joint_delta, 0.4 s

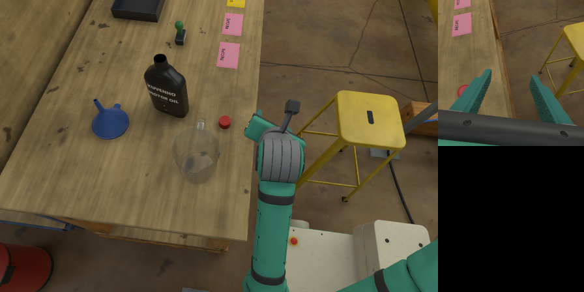R joints -47 44 83 145 -71 -83 -155, 342 -306 977, -7 -73 -68, -94 28 -21, 70. Camera 457 82 1577, 3 -44 -90, -99 -12 3

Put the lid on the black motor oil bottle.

R540395512502653449344500
